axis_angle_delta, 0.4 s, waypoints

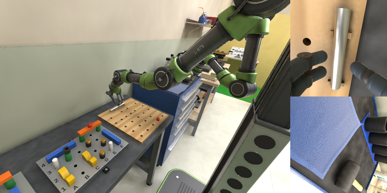R 382 -396 1094, 65 -37 -67, 58 -34 74, 126, tips 0 -75 146, 12 74 147, -12 74 147. L 681 101 912, -6 -11 -99, 100 0 -6, 30, tips 0 24 145, 12 -23 147, -12 -23 147. Base. Camera 80 728 1439, 45 -76 -47, -82 -56 11

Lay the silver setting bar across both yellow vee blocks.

right thumb: 0.0 0.0 0.0; index: 0.0 0.0 0.0; middle: 0.0 0.0 0.0
left position: -0.3 0.0 -3.2; gripper: 3.1; thumb: 0.0 0.0 0.0; index: 0.0 -0.1 0.0; middle: 0.0 -0.1 0.0
base: 0.0 0.0 0.0
